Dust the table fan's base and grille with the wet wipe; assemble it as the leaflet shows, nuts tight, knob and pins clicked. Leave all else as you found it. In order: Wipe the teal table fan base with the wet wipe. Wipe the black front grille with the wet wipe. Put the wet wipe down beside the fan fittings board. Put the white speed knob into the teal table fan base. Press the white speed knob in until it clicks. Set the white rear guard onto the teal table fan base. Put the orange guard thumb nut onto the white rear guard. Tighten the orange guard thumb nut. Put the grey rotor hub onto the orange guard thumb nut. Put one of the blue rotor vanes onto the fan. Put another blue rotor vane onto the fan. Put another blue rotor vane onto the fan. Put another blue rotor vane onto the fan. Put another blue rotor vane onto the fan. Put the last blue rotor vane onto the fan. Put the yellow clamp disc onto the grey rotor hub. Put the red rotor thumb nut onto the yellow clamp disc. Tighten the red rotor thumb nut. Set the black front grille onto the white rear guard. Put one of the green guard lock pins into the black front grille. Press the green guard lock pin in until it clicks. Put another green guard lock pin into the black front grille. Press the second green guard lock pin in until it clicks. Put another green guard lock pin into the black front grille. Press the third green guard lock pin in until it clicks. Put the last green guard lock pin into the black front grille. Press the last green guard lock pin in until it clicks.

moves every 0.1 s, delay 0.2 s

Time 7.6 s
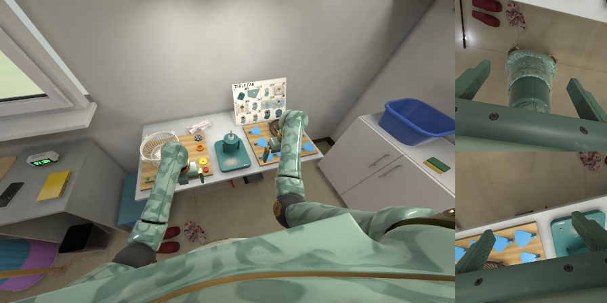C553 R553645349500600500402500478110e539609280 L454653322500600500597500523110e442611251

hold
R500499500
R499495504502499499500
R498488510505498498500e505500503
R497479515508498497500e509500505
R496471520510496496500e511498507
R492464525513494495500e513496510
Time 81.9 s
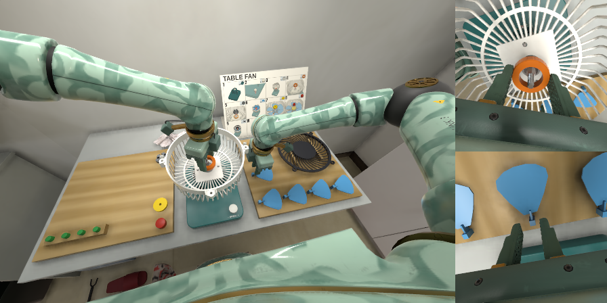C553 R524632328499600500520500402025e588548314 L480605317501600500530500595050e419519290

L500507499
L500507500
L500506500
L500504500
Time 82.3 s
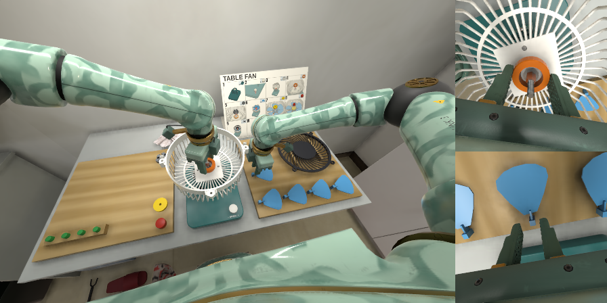C553 R524632328499600500520500402025e588548314 L479608317501600500530500595050e419521291

L500502500
L500502500500500500500
hold
hold
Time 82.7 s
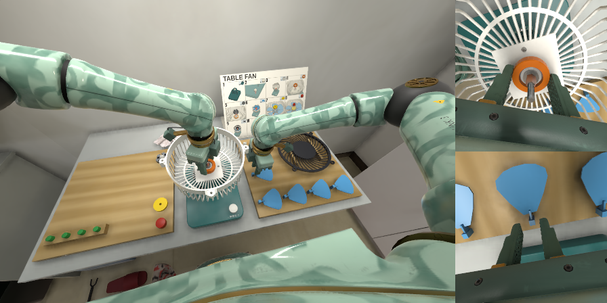C553 R524632328499600500520501402025e588548315 L479609317501600501530499595050e420522292

L500502500500509500500
L500502500500519500500
L501502500500535500500
L501501500500548500500
L501501500500557500500
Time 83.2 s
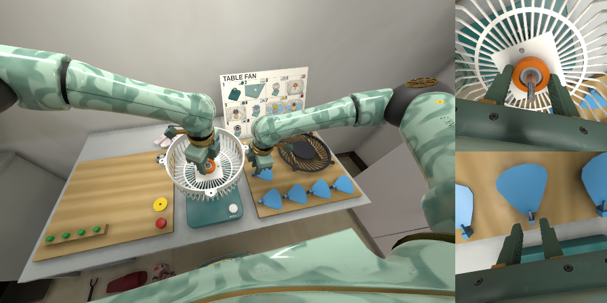C553 R524632328499600500520500402025e588548314 L479609317501600501542499591050e419523292

L501501500500560500500
L501501500500561500500
L501501500500561500500
L501500500500561500500
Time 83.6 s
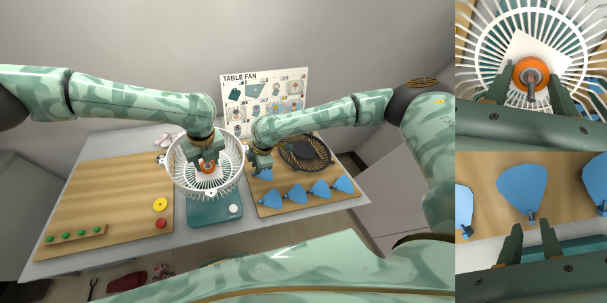C553 R524632328499600500520500402025e588548314 L479609317501600500597499524050e415532292

L501500500500560500500
L501500500501560500500
L501500500501561500500e497522499
L501500500500562500500
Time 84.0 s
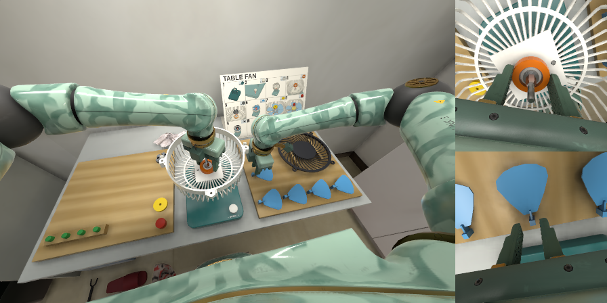C553 R524632328499600500520500402025e588548314 L480609317501600500586499448050e413538292

L501500500501561500500
L501500500501561500500
L501500500500561500500
L501500500501560500500
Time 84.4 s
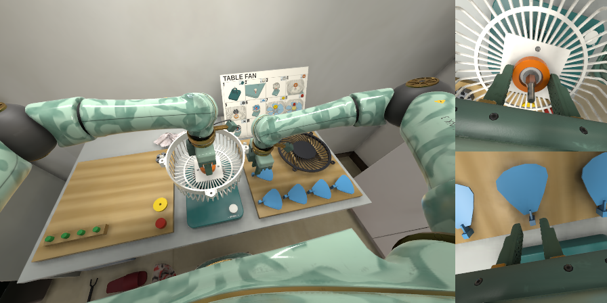C553 R524632328499600500520500402025e588548314 L480609317500600500513500401050e412546291

L501500500501560500500
L500500500500561500500e501520496
L500500500500561500500
L500500500500560500500
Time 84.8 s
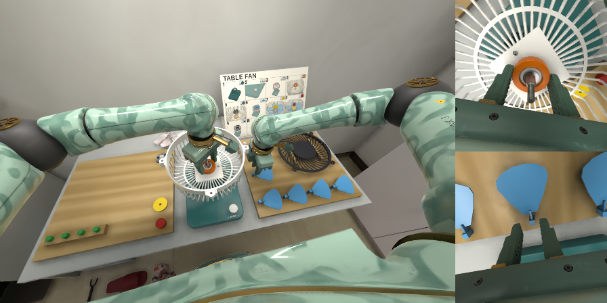C553 R524632328499600500520500402025e588548314 L480609317500600500423500436050e412555290

L500500500500560500500
L500500500500561500500
L500500500500561500500e504519495
L500500501500560500500
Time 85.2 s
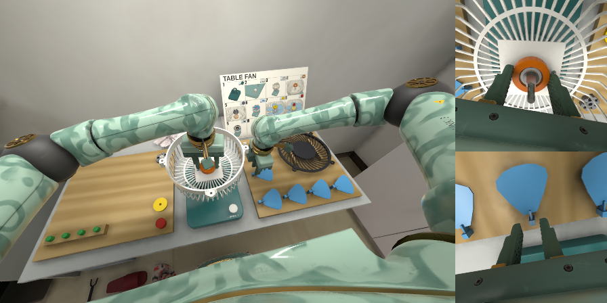C553 R524632328499600500520500402025e588548314 L479609317500600500400500509050e413560289

L500500501500560500500
L500500501500560500500
L500500501500560500500e507518495
L500500501500557500500
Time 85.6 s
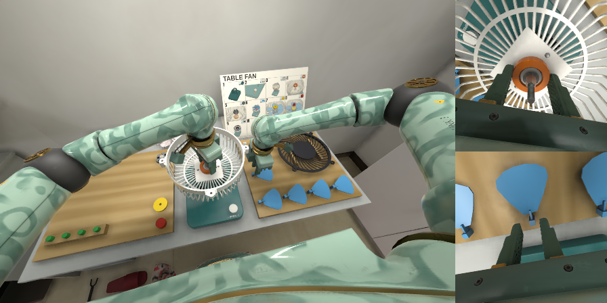C553 R524632328499600500520500402025e588548314 L479610317500600501455500589050e415569286

L500500501500550500500
L500500501500531500500
L500500501500512500512
L500500500500503500500
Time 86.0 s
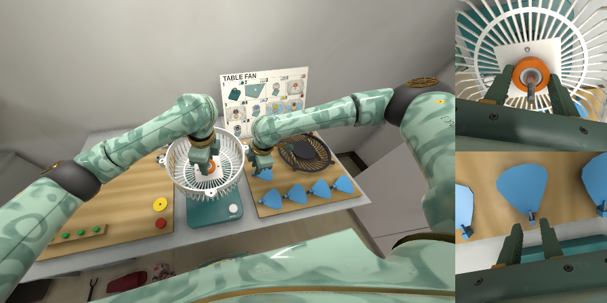C553 R524632328499600500520501402025e588548314 L479609317501600501525499597050e417574285

hold
hold
hold
hold
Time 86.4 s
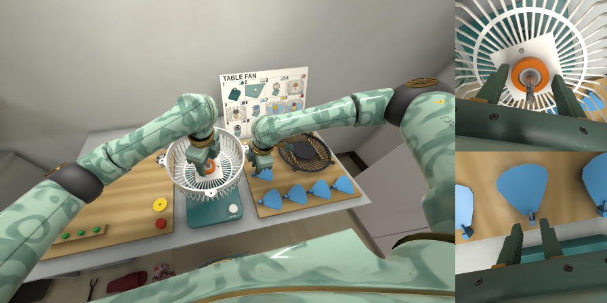C553 R524632328499600500520500402025e588548314 L479610317501600500535499594062e417575284

hold
L500500500500492500500
L500499500500482500500
L501499499500467500500e497492503
L501499499500454500500
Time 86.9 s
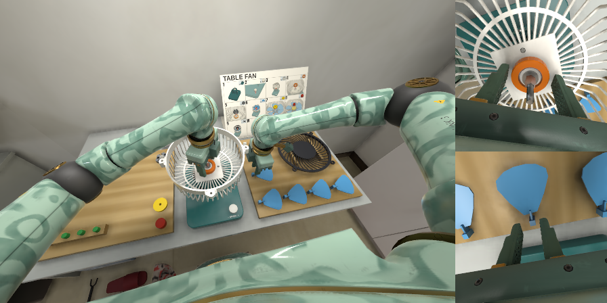C553 R524632328499600500520500402025e588548314 L479610317501600500527499596062e417574284

L500499499500446500500
L500500499500442500500e495485505
L501500499500441500500
L500499500500441500500
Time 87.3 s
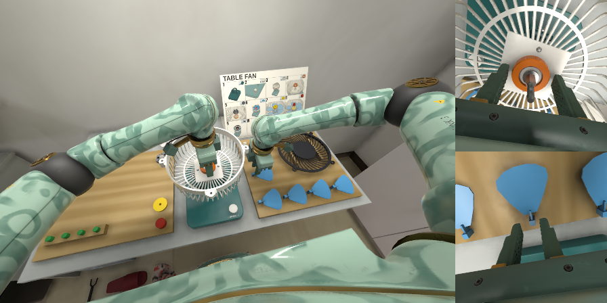C553 R524632328499600500520500402025e588548314 L479610317500600500460500591062e415569286

L500499500500441500500
L500499500500441500500e497486503
L500499499500442500500
L500499499500442500500
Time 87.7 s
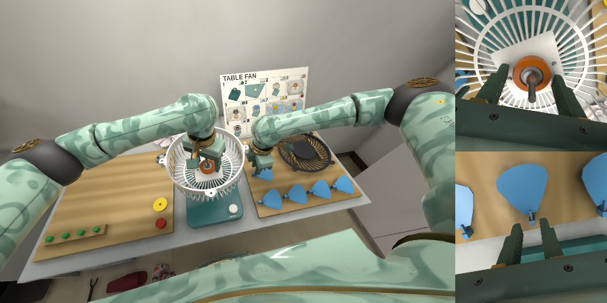C553 R524632328499600500520500402025e588548314 L480610317500600500401500516062e413561289

L500500499500442500500
L500499500500442500500
L500499500500441500500
L500499499500441500500e500487502
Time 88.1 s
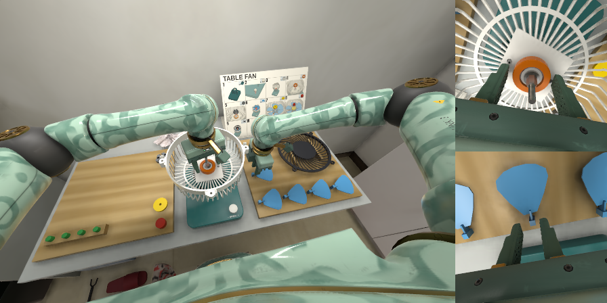C553 R524632328499600500520500402025e588548314 L479610317500600500424500435062e412554290

L500499499500441500500
L501500499500442500500
L501499500500441500500
L500499500500441500500
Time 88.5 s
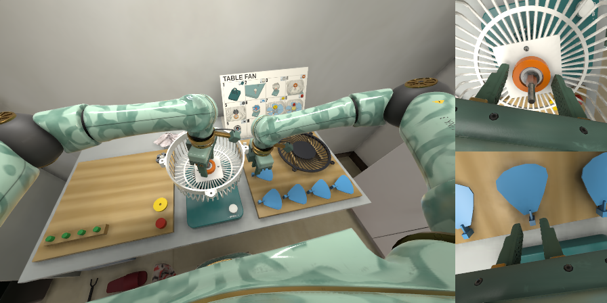C553 R524632328499600500520500402025e588548314 L480610317500600500501500400062e412547291

L500499499500442500500
L500500499500442500500
L500499499500441500500
L500499500500441500500
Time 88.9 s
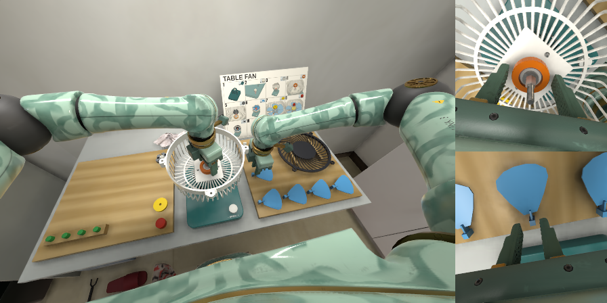C553 R524632328499600500520500402025e588548314 L480610317500600500570500428062e413541292

L500499500500442500500
L500499499500442500500e503486500
L500499499500442500500
L500500499500441500500
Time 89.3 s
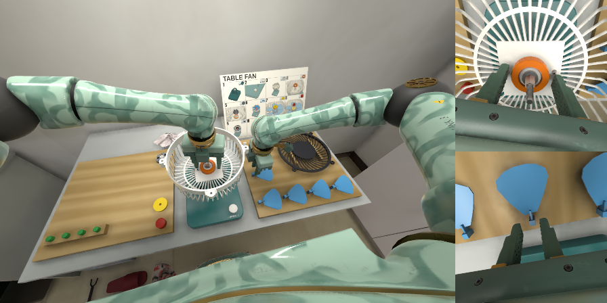C553 R524632328499600500520500402025e588548314 L480610317500600500600500508062e415534292

L500499500500441500500
L500499499500443500500
L500499500501453500500
L500500499500467500500
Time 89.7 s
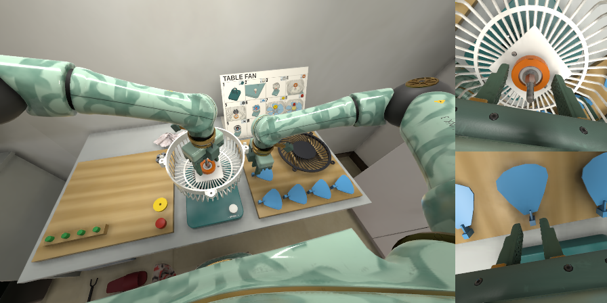C553 R524632328499600500520500402025e588548314 L480609317500600500550500587062e419524292

L500500499500483500500
hold
L500499500
hold
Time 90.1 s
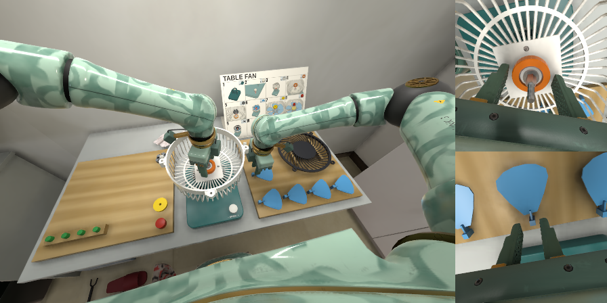C553 R524632328499600500520500402025e588548314 L480610317500600500520500598062e421521291

L500499500500500500500
hold
L500500499500500500460
L500500499500500500460
L500500499500500500460
L500499500500500500490
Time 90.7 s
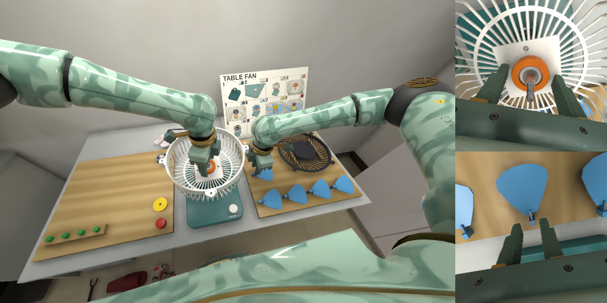C553 R524632328499600500520500402025e588548314 L480609317500600500521500598054e421521291

L500499500500501499490
L500500500501508499490
L500500500500517500500
L500500500500532500500
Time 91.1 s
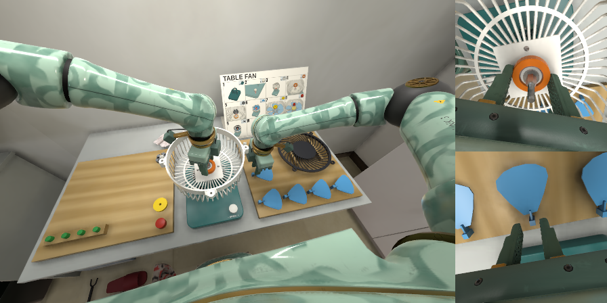C553 R524632328499600500520500402025e588548314 L480610317500600500525500597051e420522291

L500500500501545500500
L500500500500553500500
L500500500500556499500
L500501501500558499500
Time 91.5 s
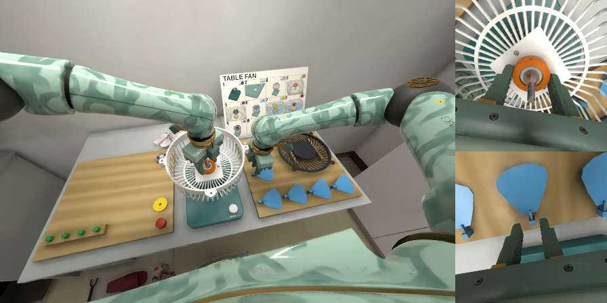C553 R524632328499600500520500402025e588548314 L480610317500600500568500573051e418525292

L501501501500558499500
L501501501500557499500
L501500501500557499500
R500500500 L501500501500558499500
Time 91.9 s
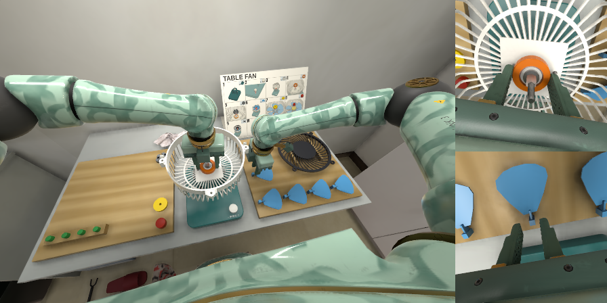C553 R524632328499600500520501402025e588548314 L480610317500600500599500486051e415535292

L501500501500558499500
L501500501500557499500
L501500501500557500500
L501500501499557500500e499520498
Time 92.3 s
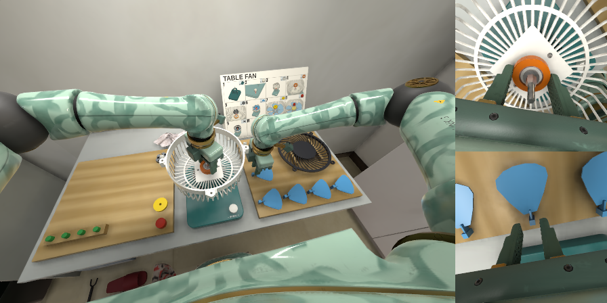C553 R524632328499600500520500402025e588548314 L479610317500600501562500422051e413540292

L501500500499557500500
L501500500499558500500
L501500500499558500500
L501500500499558500500
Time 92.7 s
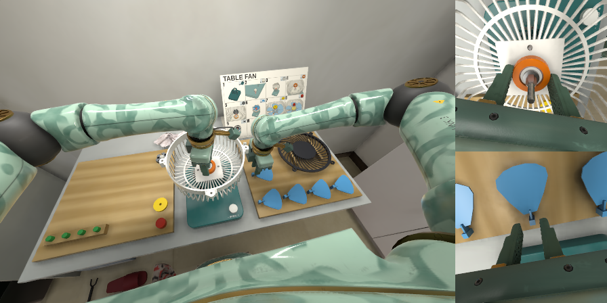C553 R524632328499600500520500402025e588548314 L479610317500600501472501404051e412550290

L501500500499558500500
L501500500499557500500
L501500500500557500500
L501500500500557501500e504518497
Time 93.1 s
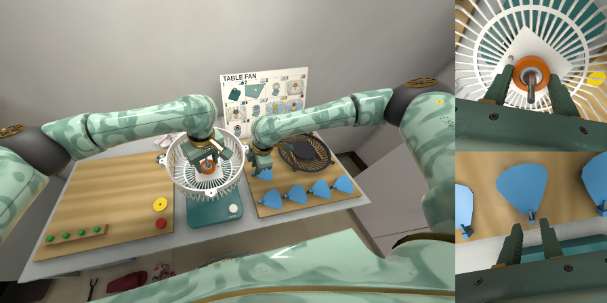C553 R524632328499600500520500402025e588548314 L479610317501600501414501449051e412555290

L501500500500557501500
L501500500500558501500
L500500500500558500500
L500500500500558500500
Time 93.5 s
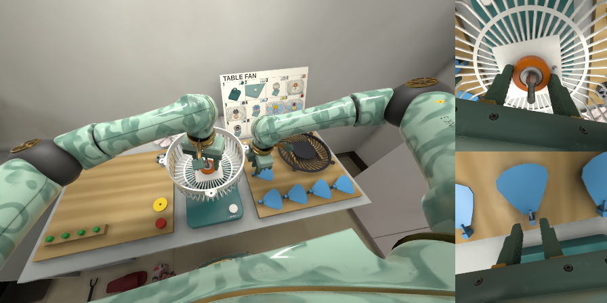C553 R524632328499600500520500402025e588548314 L479610317501600500405501531051e413562288

L500500500501557500500
L500500500501557500500e507518495
L500500500500557500500
L500500500501554500500
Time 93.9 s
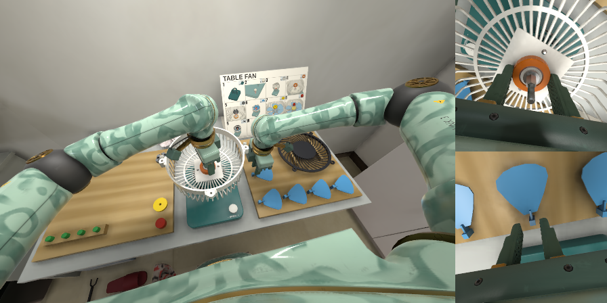C553 R524632328499600500520500402025e588548314 L479610317501600500461500592051e414568287

L500500500501546500500
L500500500501528500500
L500500501501511500512
hold
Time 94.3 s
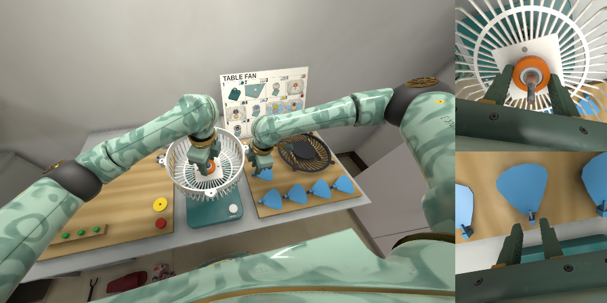C553 R524632328499600500520500402025e588548314 L479610317500600500532500595051e417574285

hold
hold
hold
hold
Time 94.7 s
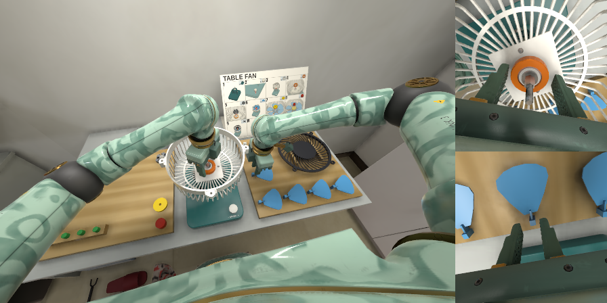C553 R524632328499600500520500402025e588548314 L479610317500600501537499593063e418574284

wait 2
L500500499500492500500
L500499499500482500500
L500499499500466500500e497493502
L500499499499453500500
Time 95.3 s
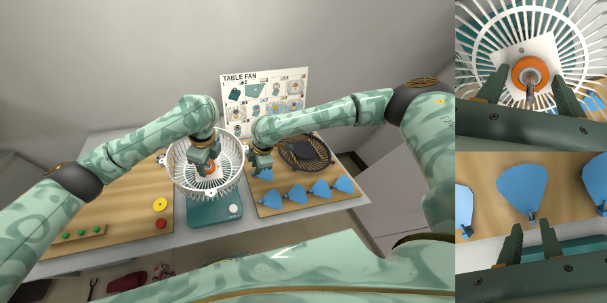C553 R524632328499600500520500402025e588548314 L479610317500600501529499596063e417573285

L500499499500446500500
L500500499500443500500
L500500500500441500500e494487504
L500499500500441500500
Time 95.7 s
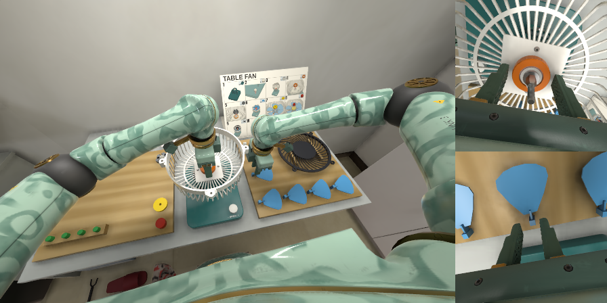C553 R524632328499600500520500402025e588548314 L479610317500600500471500596063e415569286

L500499499500441500500
L500499499500441500500
L500499500500441500500
L500499500500441500500e497487502
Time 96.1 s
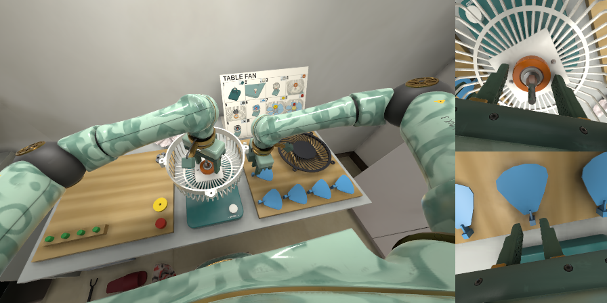C553 R524632328499600500520500402025e588548314 L480610317500600500404500529063e413560288

L500499499500441500500
L500500499500441500500
L500500500500441500500
L500499500500442500500
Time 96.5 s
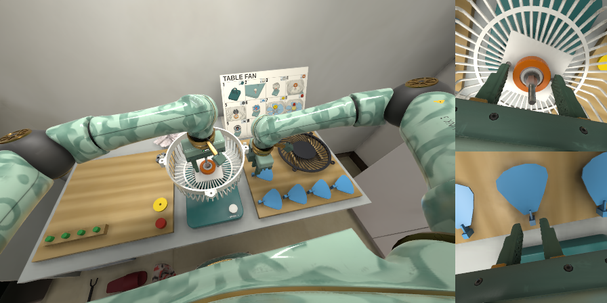C553 R524632328499600500520500402025e588548314 L480610317501600500411501454063e412556289

L500499499499441500500
L500499499499441500500
L500499499500441500500e502486502
L500499499500441500500
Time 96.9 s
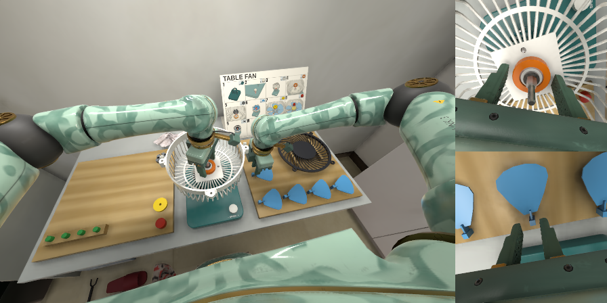C553 R524632328499600500520500402025e588548314 L480610317501600500478500402063e412549291

L500500499499441500500
L500500500499442500500
L500499500500442500500
L500499499500442500500
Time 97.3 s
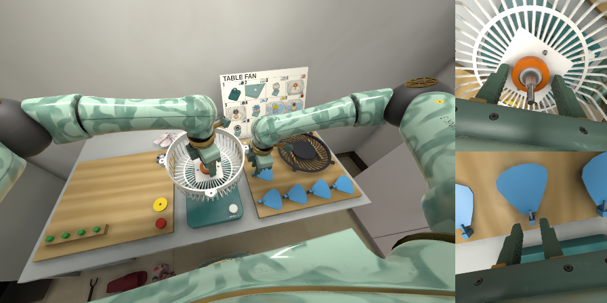C553 R524632328499600500520500402025e588548314 L480610317501600500570499428063e413540292

L500499499500441500500
L500499500500441500500
L500499500500441500500
L500499499499441500500
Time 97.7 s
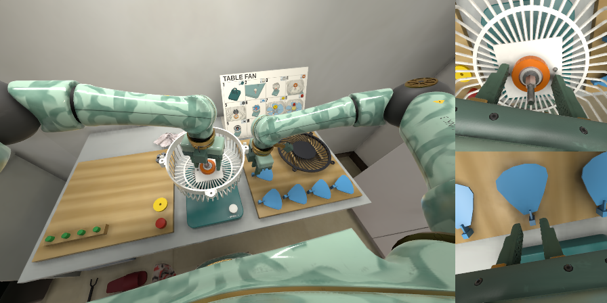C553 R524632328499600500520500402025e588548314 L479610317501600500600499496063e414534292

L500499499499441500500
L501499500500443500500
L500499500500454501500
L500500499500467500500
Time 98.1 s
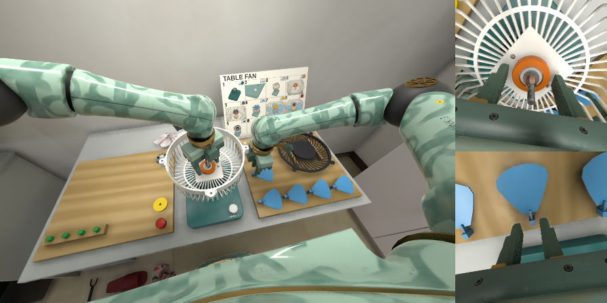C553 R524632328499600500520500402025e588548314 L480610317501600500566500575063e418526292

L500500499500482500500
hold
hold
hold
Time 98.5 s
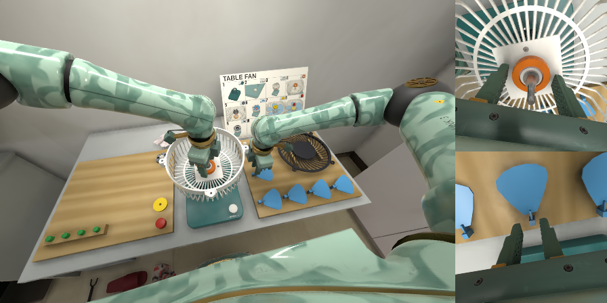C553 R524632328499600500520500402025e588548314 L480610317501600500521500598063e421521291

hold
L500499500500500500460
L500499500501500500460
L500499500501500500460
L500500500500500500490
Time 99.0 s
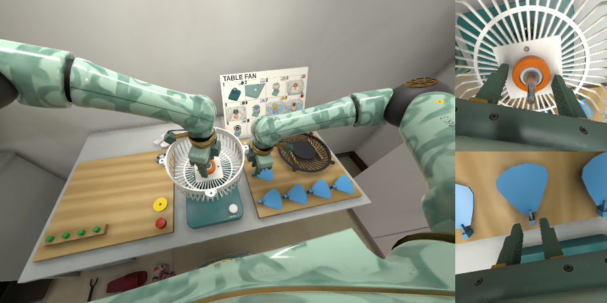C553 R524632328499600500520500402025e588548314 L480610317500600500520500598050e421521291

L500500500501502500490
L500500500501508500490
L500500500500518500500
L500500500501534500500
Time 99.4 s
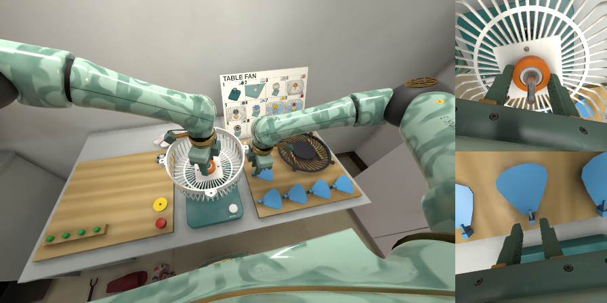C553 R524632328499600500520500402025e588548314 L480610317500600500521500598050e421521292

L500500500501547499500
L500500500500556499500
L500501500500559499500
L500501500500559499500
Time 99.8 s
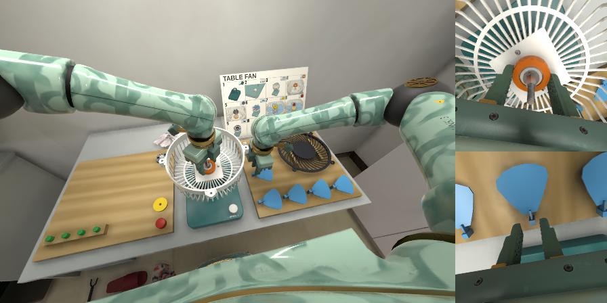C553 R524632328499600500520500402025e588548314 L479610317500600500571500571050e417527292

L500501500500560499500
L500501500500559499500e491523499
L501501500500559499500
L501501500500560499500
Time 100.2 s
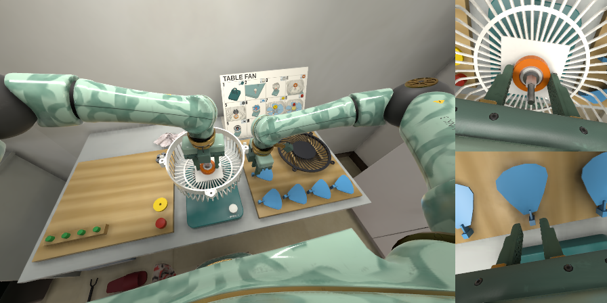C553 R524632328499600500520500402025e588548314 L479610317500600500600500500050e415533292

L501501500499560499500
L501501500499560499500
L501501500499560499500
L501501500499560499500
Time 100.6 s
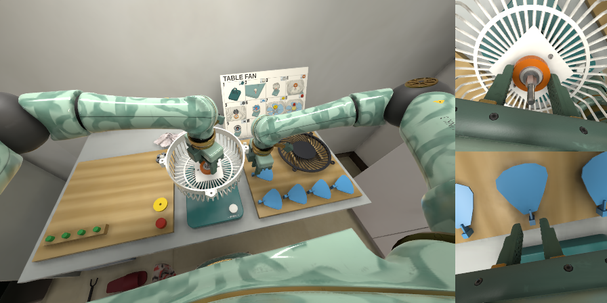C553 R524632328499600500520500402025e588548314 L479610317500600501555501416050e413543291

L501500500499559500500
L501500500499559500500
L501500500499559500500e501520497
L501500499499560500500
